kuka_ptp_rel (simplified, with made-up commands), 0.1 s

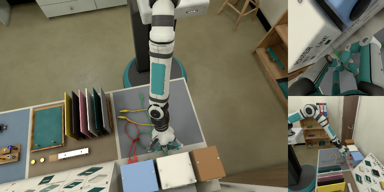R joints 13 59 91 108 11 70, 749 -118 53, 57 4 -82, -82 16 -56, 25, tips 0 21 118, 26 -8 108, 11 16 145, -13 18 146, -26 -9 108. Torso joints 733. Base. Camera 839 -205 927, -40 4 -91, 19 98 -4

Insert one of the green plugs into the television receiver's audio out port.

GRIP(32.9)
SET_thumb({thumb_x 0.0, thumb_y -0.1, thumb_z -2.1})
SET_middle({middle_x 3.1, middle_y 3.7, middle_z 1.0})
